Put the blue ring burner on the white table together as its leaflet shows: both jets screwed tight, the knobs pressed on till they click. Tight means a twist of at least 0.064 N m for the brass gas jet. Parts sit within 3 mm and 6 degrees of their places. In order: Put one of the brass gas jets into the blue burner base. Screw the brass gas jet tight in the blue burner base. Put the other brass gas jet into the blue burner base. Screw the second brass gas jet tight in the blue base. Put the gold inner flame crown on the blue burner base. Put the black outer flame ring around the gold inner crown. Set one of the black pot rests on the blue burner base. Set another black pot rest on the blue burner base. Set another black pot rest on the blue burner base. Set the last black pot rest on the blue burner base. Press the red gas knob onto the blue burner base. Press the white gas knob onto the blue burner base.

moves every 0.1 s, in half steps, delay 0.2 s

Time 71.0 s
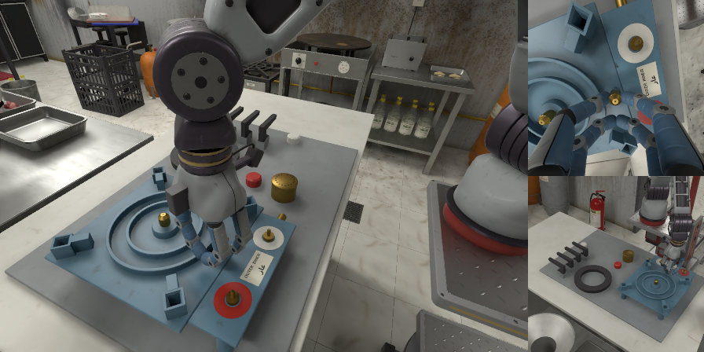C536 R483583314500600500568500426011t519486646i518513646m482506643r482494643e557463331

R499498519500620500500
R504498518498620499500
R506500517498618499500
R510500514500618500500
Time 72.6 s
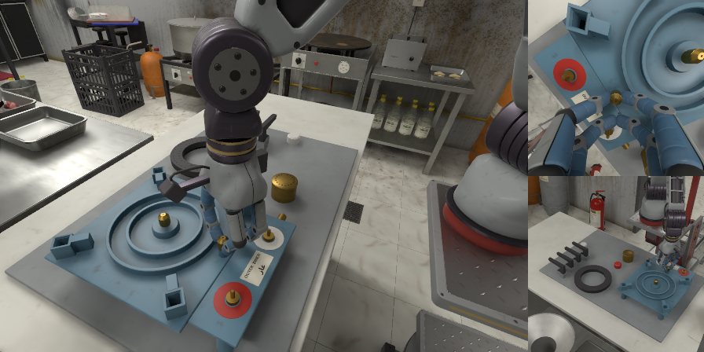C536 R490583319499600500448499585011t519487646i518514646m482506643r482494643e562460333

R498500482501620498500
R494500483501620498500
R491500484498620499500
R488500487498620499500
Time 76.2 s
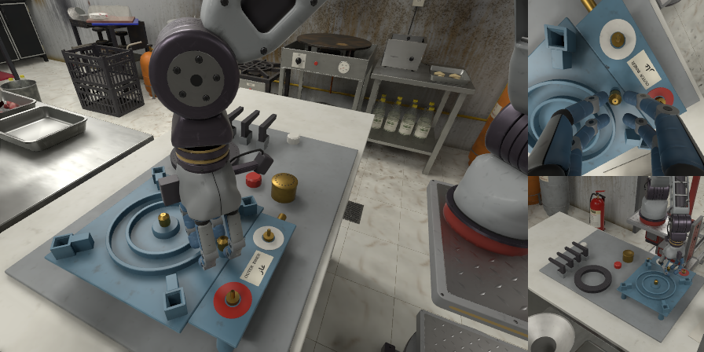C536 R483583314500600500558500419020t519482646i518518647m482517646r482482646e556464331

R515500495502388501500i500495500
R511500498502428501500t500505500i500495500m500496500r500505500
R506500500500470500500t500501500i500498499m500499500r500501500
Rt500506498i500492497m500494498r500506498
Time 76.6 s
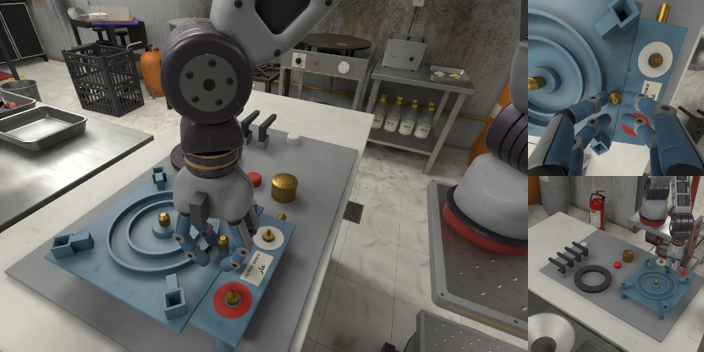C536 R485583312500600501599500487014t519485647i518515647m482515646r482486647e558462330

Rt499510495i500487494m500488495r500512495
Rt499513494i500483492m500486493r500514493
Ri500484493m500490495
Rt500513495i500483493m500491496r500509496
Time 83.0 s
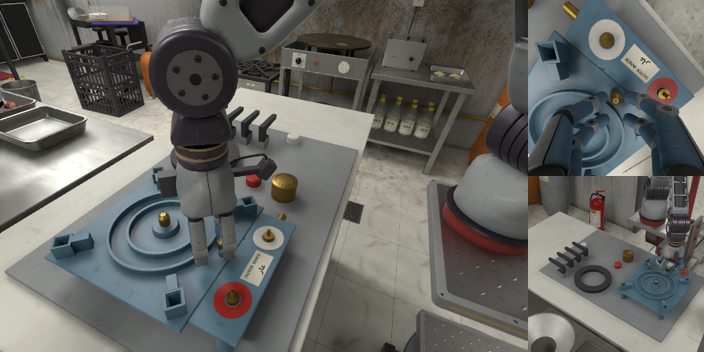C536 R482583315500600500540500408021t519481647i518518647m482518646r482482647e556464331

R515500493500382500500t500506500i500494500m500496501r500505500
R517500496500388500500t500506500m500495500
R511500498500426500500i500494500m500494500r500506500
Rt500505498i500494498m500495498r500504498
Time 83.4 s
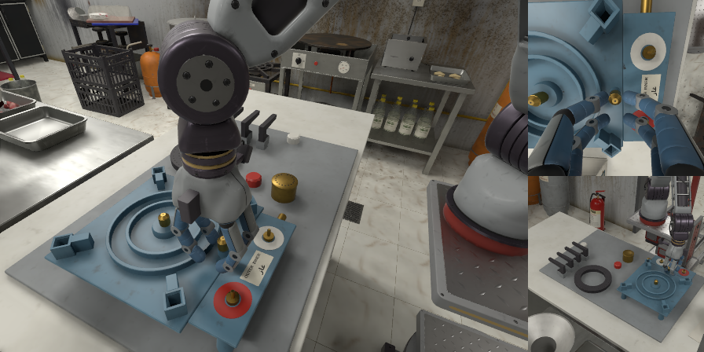C536 R485583313500600501595500468016t519484647i518516647m482517647r482484647e558463330

Rt500511495i500486494m500488495r500511495
Rt500516492i500479489m500482491r500518491
Rt499517492i500478489m500483491r500517492
Rt499518492i500476489m500485493r500515493
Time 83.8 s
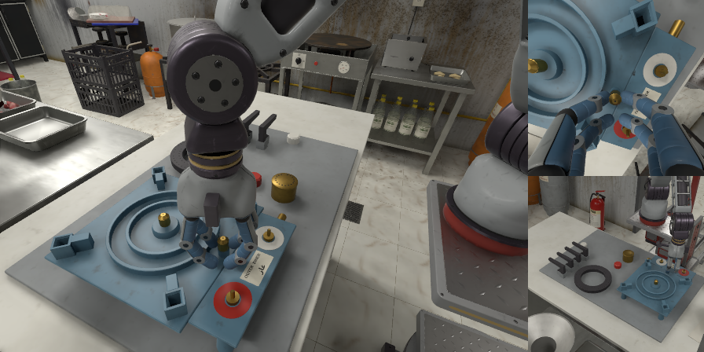C536 R486583313500600501600500500012t519486647i518513647m482510645r482491645e559462330

Ri500477489m500485493
R496498499500524500500
R489498500500566500500i500476488
R486500503500602500500
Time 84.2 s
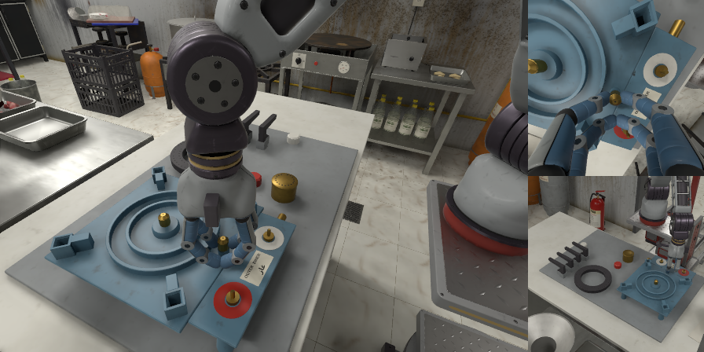C536 R486583313500600500600500500010t518486647i518513647m482506644r482495643e558462330

R485500507500616500500
R486498510500618500500
R487498512500618500500
R490498515499618502500i500477489m500486493r500514493
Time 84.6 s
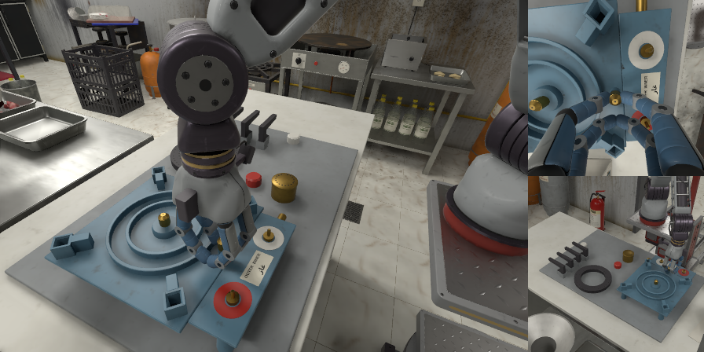C536 R484583313500600501583500444010t518486647i518513647m482506644r482495644e557463330

R494498517499618502500
R497500518498616499500
R502500518498616499500
R504500517500616500500
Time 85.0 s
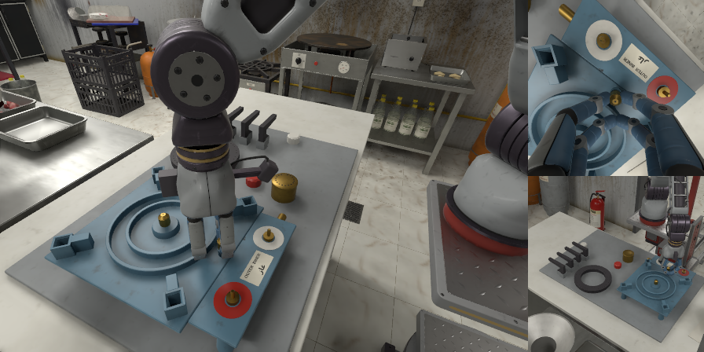C536 R482583316499600501516501401010t518487647i518513647m482506644r482495644e556464332

R509498516500616500500
R511500515498616499500
R513500511498616499500t501516493i500477489m500487493r500513493
R516500508500616500500
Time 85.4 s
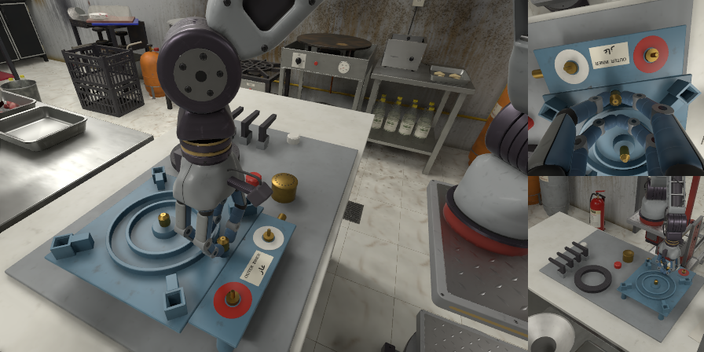C536 R483583319500600501439500421010t518487647i518513647m482506644r482495644e557463333

R518500504500616500500
R519500501500616500500
R518500498498616499500i499478489m500488494r500512494
R517500494498616499500
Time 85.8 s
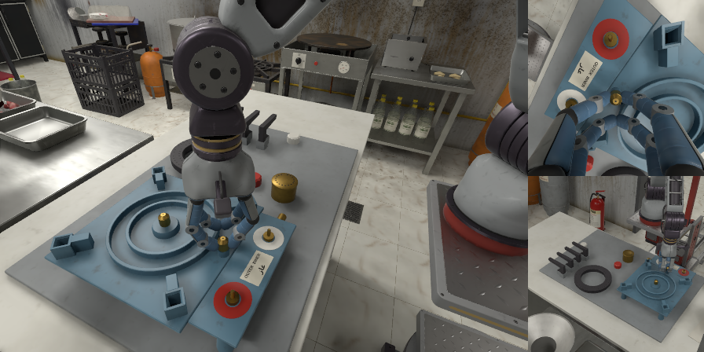C536 R486583321499600500401499490010t519487647i518513647m482506644r482495644e559461334

R516500491498616499500
R512500490501604498500
R508498490501584498500
R505500491500568500500
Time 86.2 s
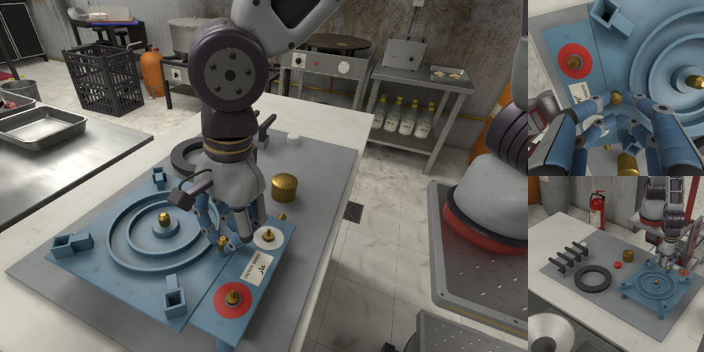C536 R489583320499600500424499565010t519487647i518513647m482506644r482495644e561460334

R505500491500562500500
R504500491500562500500
R504500491498562499500
R502498490498562499500
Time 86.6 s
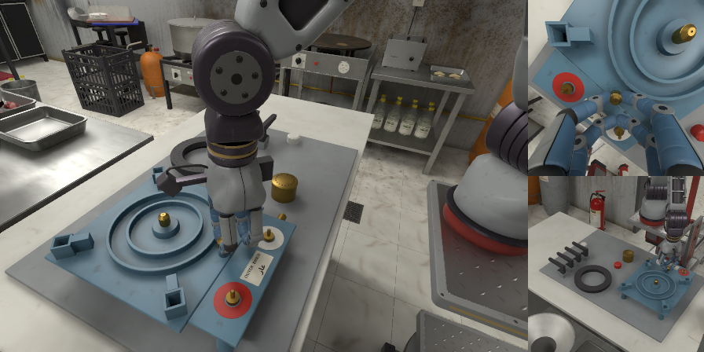C536 R490583318500600501468499595010t519487647i518513647m482506644r482495644e561460333

R501500492500562500500
R499500491500562500500
R499500491500562500500
R500500494500548500500
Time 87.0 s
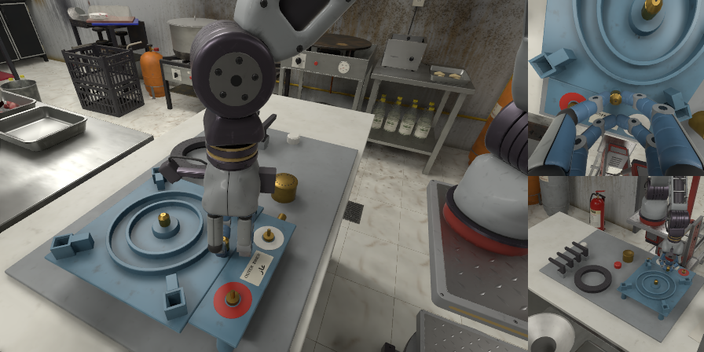C536 R490583316500600500511500599010t519487647i518513647m482506644r482495644e561460332

R501500496500526500500
hold
hold
hold
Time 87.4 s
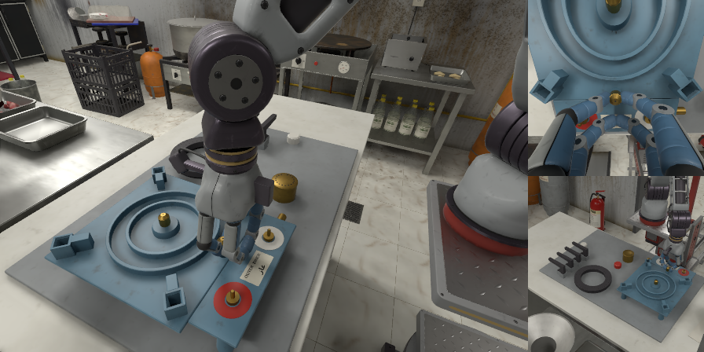C536 R490583315500600500542500591010t518487647i518513647m482506644r482495644e561460332

hold
R500498500t500508497i500488496m500494497r500506497
R500496500t500501500i500499500m500499500r500501500
Rt500499500i500501500m500501500r500499500
R502496501
R500496500t500500499i500500499m500501499r500499499
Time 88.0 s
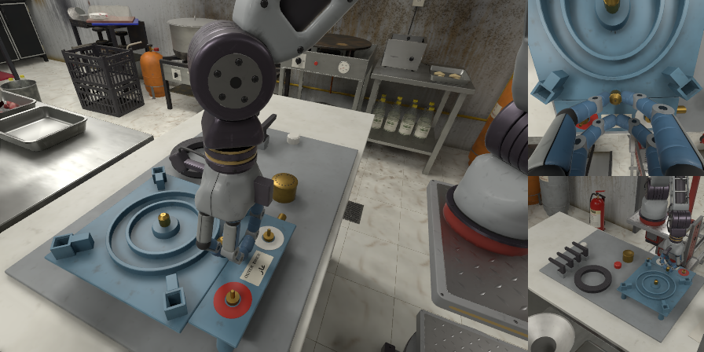C536 R490583315500600500542500591013t518485648i518514647m482507644r482494644e561460332

Rt500499499i500501499
Rt500496499i500505499m500505500r500495500
Rt500494500i500507500m500510502r500490502
Rt500496500i500505500m500510503r500489503
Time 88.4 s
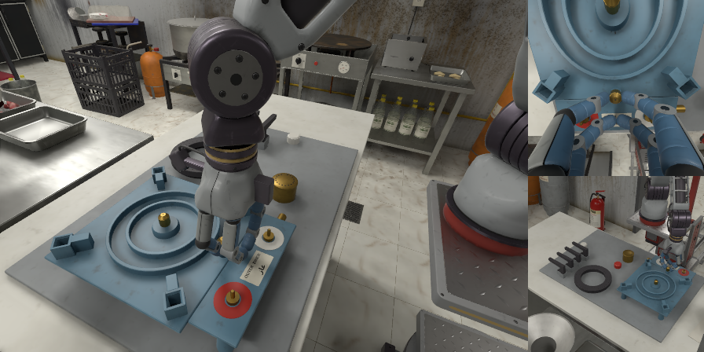C536 R490583315500600500542500591016t518484647i518516647m482508644r482492643e562460332

R500498500i500502500m500508502
R502480501m500505501r500495501
R503458503r500497501
R512450519t500496500i500504500m500506500r500494500
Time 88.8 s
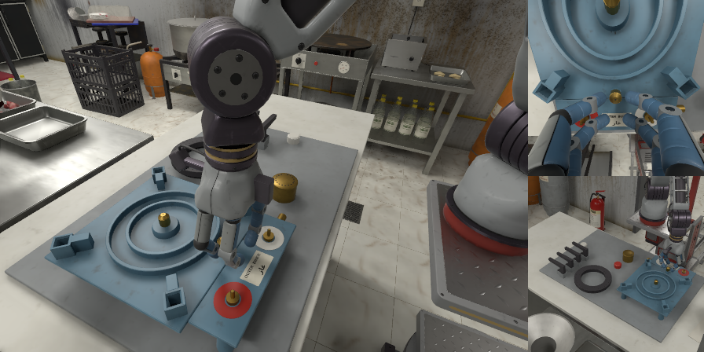C536 R490582315500600500542500591025t518479647i518521647m482518646r482482646e562460332

R521460542t500493500i500507500m500508500r500492500
R537482573t500490500i500510500m500511500r500489500
R547502597t500489500i500511500m500512500r500488500
R557514611t500489500i500512500m500512500r500488500
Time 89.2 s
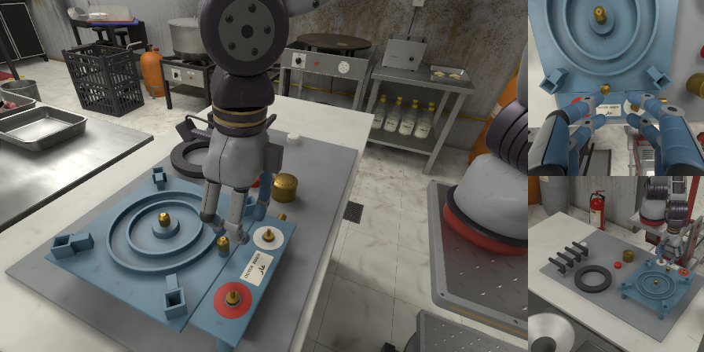C536 R493574321499600500542500591034t518474647i518525647m482525646r482475646e568456335

R558518613t500489500i500512500m500512500r500488500
R559520616
R557520615
R554520606m500502500
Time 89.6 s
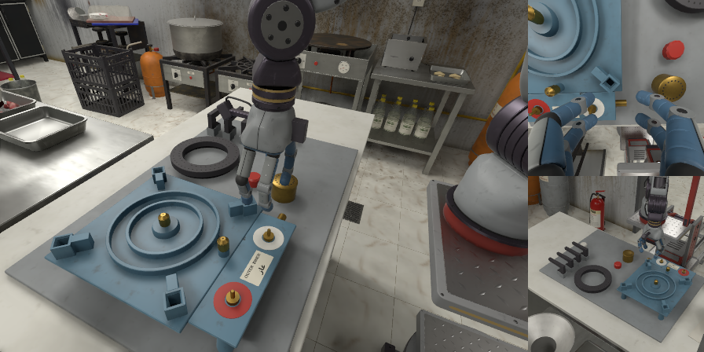C536 R504576343500600500542501591061t518461647i518538647m482538646r482462646e575452343

R547522590
R531528561
R516534532
R505526510
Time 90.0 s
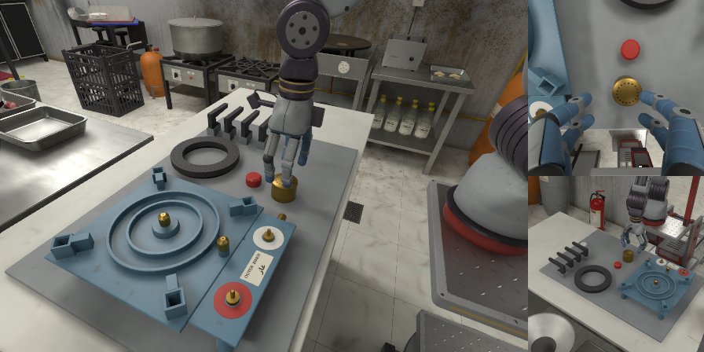C536 R514581363500600499542501591067t518459647i518541647m482541646r482459646e580451351

R501512503
hold
hold
hold
R495514507
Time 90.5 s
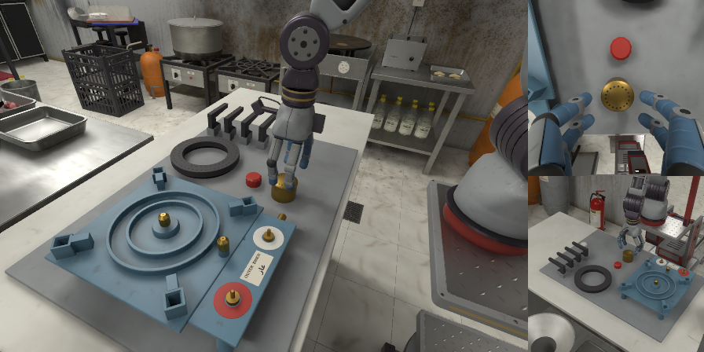C536 R515585366500600500542500591067t518459647i518541647m482541646r482459646e577452353

R492528510
R492536510
R497532503t501502500i500498500m500498500r500502500
R499532502t501505500i500495500m500495500r500505500
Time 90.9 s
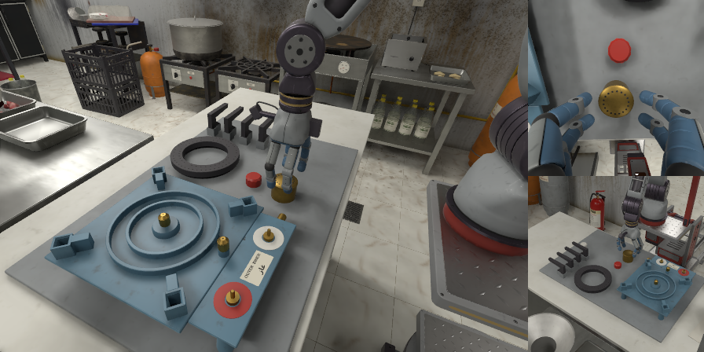C536 R514589367500600500542500591067t518459647i518541647m482541646r482459646e575453354

R500528500t500509500i500491500m500491500r500509500
Rt500511500i500489500m500489500r500511500
Rt500511500i500488500m500488500r500512500
R500500500t500502500i500498500m500498500r500502500
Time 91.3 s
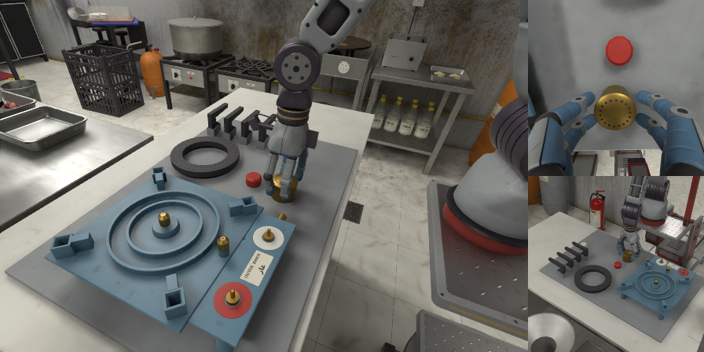C536 R514595367500600500542500591055t519465647i518536647m482536646r482464646e569455355

Rt500505499i500494499m500494499r500506499
Rt500509497i500487497m500488497r500512497
Rt500514495i500480494m500481494r500519494
Rt500513496
Ri500483495m500484495r500517495
hold
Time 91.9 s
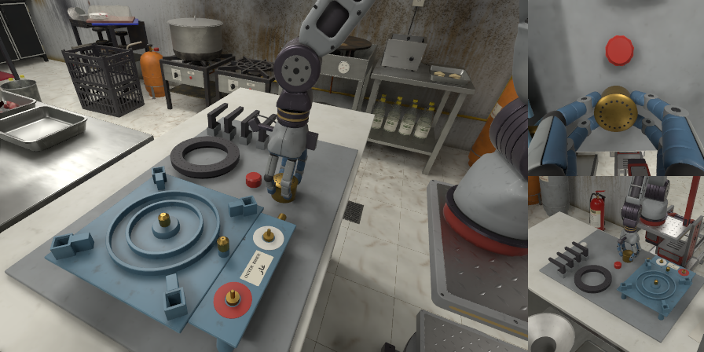C536 R514595367500600500542500591039t519473646i518527646m482527646r482473646e569456355

R500484500
R501456498
R490426492
R472404479
R444410462
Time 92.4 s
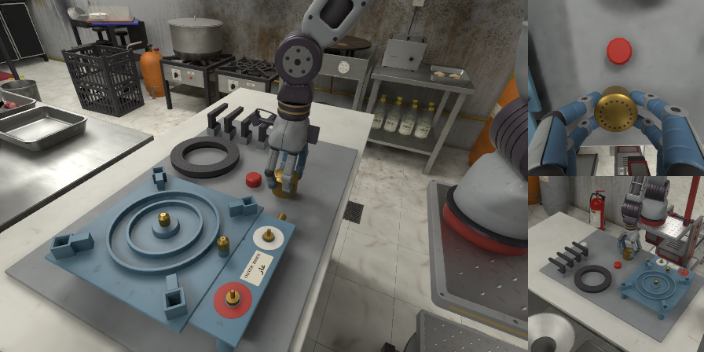C536 R514590367500600500542500591039t519473646i518527646m482527646r482473646e571454355

R417434441
R395462427
R386474421
R385480421
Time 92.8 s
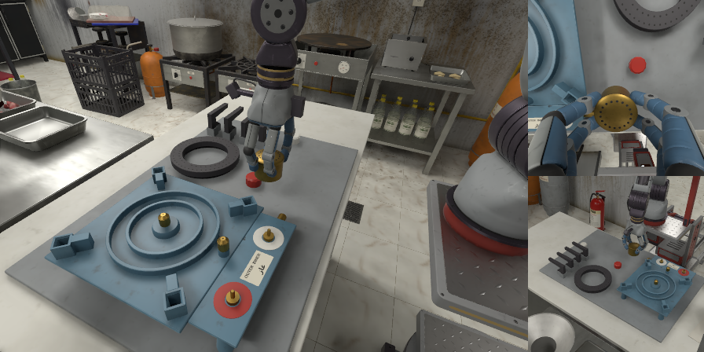C536 R501574358500600500542500591039t519473646i518527646m482527646r482473646e576452350

R385482419
R387482419
R392482423
R409494436
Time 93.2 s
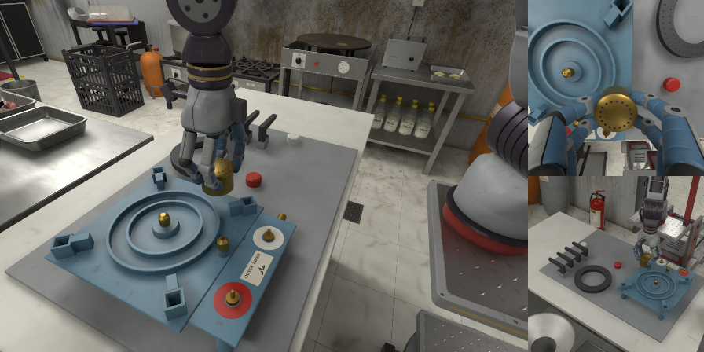C536 R478570341500600501543499591039t519473646i518527646m482527646r482473646e562459344

R434516454
R460536475
R483544489
R496536499
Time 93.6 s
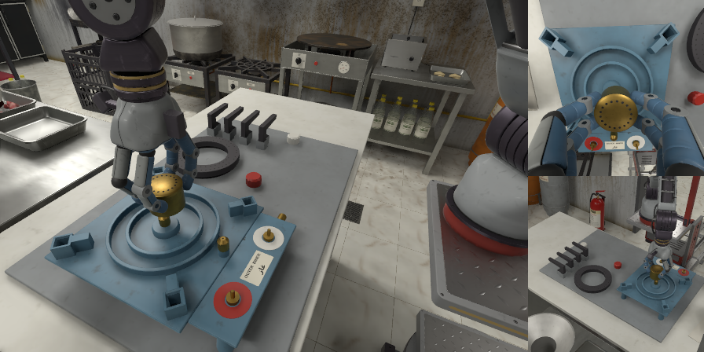C536 R462571329500600501543499590039t519473646i518527646m482527646r482473646e548469338

R502518501
hold
hold
hold
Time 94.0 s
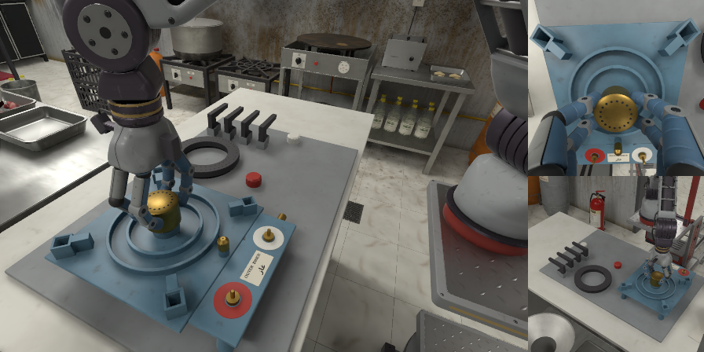C536 R460577329500600500543500590039t519473646i518527646m482527646r482473646e545472337

hold
R499500502
R499504502
R499508502
R500510500
R500508500
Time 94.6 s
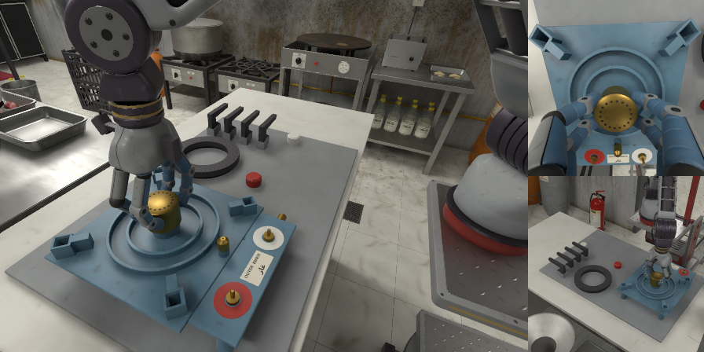C536 R460578329500600500543500590039t519473646i518527646m482527646r482473646e544472337

R500508500
R500508500
R500508500
R500508500
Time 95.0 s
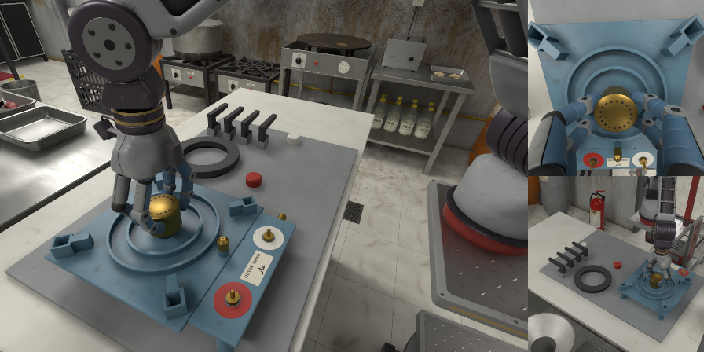C536 R460580329500600500543500591039t519473646i518527646m482527646r482473646e544473337

R500508500
R500508500
hold
hold
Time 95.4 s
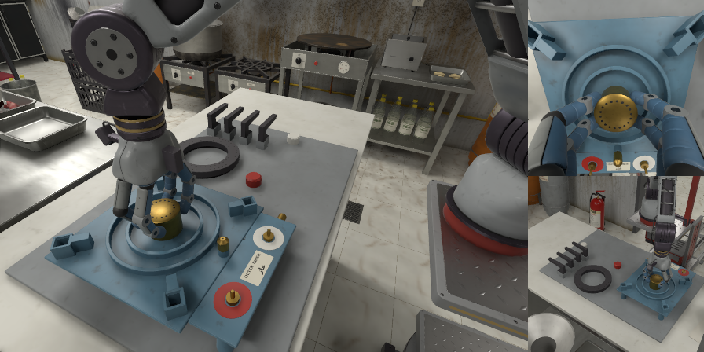C536 R460582329500600500543500591039t519473646i518527646m482527646r482473646e543474337

Rt499508498i501487496m501488497r501513497
Rt500503499i500495499m500496499r500504499
R499498502t500499500i500501500m500501500r500499500
R499496502
Ri500501500m500501500
Rt500499500i500501500r500499500
Rt500497500i500503500m500503500r500498500
Rt500493500i500507500m500507500r500493500
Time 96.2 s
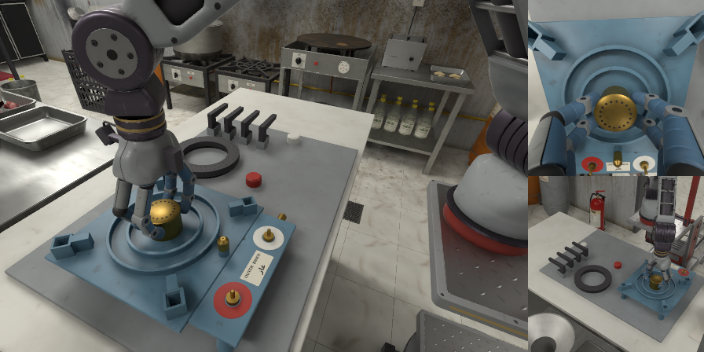C536 R460582329500600500543500591043t519470646i518529646m482529646r482470646e543474337

Rt500490500i500510500m500512500r500489500
Rt500493500m500509500r500491500
Rm500505500r500496500
R501494498
R500470500m500500501
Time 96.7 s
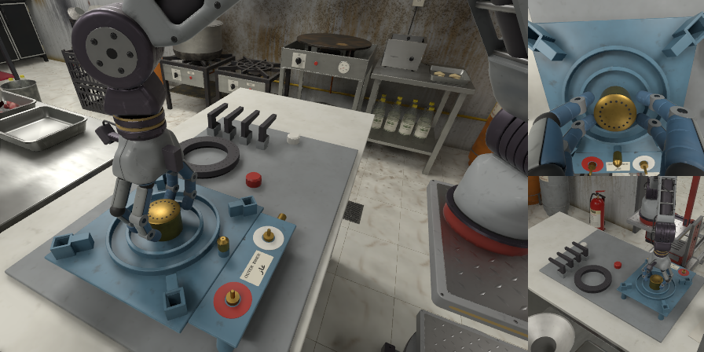C536 R460582329500600500543500591060t519461646i518537646m482538646r482461646e543474337

R500448506t500502501i500498501m500498501r500502501
R499444532503498499500t500505500i500495500m500495500r500505500
R498460561m500495500
R496486597505500498500t500505500i500495500m500495500r500505500
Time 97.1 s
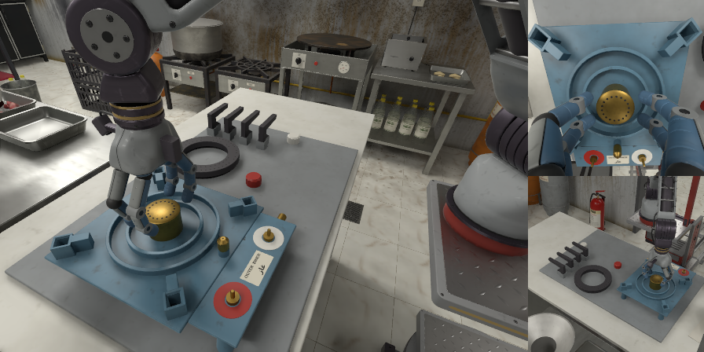C536 R460577329500600500543500590062t519461646i518539646m482539647r482461646e545472337

R495506622508500496500t500502500i500497500m500497500r500503500
R494520635508500495500t500507499i500490499m500490499r500510499
R496520637508500496500t499500500i500499500m500499500r500501500
R495520639508500496500t500505499i500493499m500493499r500507499
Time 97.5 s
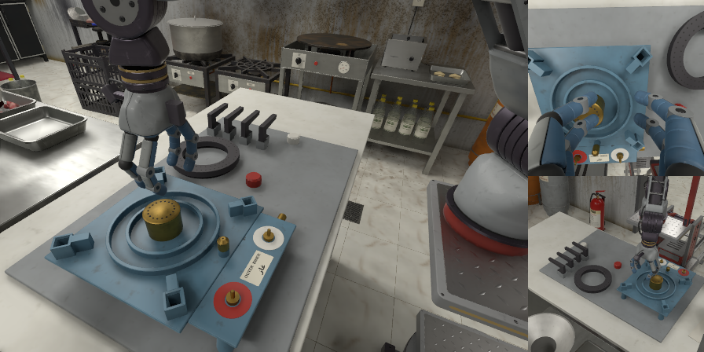C536 R459572347501600504542496591051t519467646i518534646m482534646r482466646e545471345

R493522632508500496500t500498501i500503501m500503501r500497501
R495542611508500496500
R497558582507500498500
R498560544i500502500m500502500r500498500
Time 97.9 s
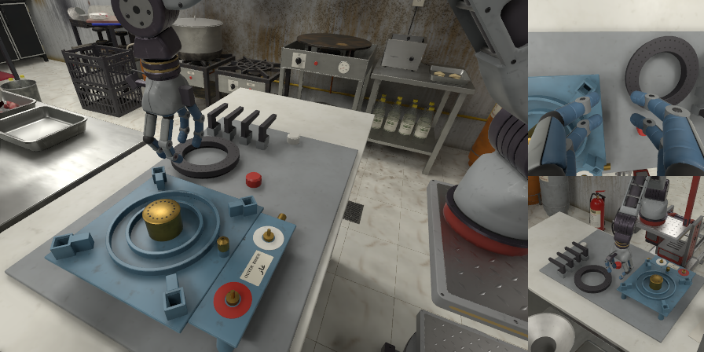C536 R458577375504600508542491590042t519470646i518528646m482529646r482471646e541476356

R498550516
R499528502
hold
hold
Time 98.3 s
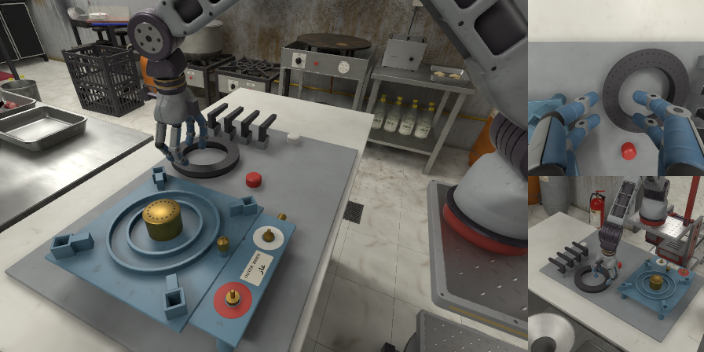C536 R457587386505599511541488590048t519468647i518532647m482532647r482468647e536482361

hold
hold
R501512498
R501526496
R501534496
